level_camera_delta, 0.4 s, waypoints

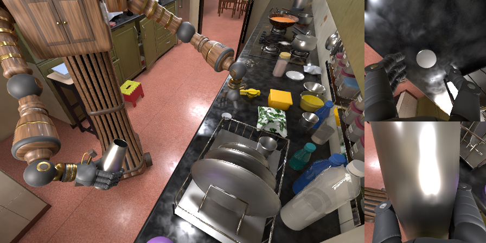R -248 623 351, 71 61 37, 55 -14 -82, 37, tips 0 -34 143, 23 21 145, 0 21 145, -23 20 145. L 256 651 747, 0 100 0, 41 0 -91, 84, tips 0 52 145, 23 -50 146, 0 -50 147, -23 -50 147. Camera 721, 0 71 71, 100 0 0

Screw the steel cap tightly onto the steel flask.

R500500500500500500485t500528492i500483495m500484496r500482495 L499521497500500500489t500492500i500506500m500505500r500505500
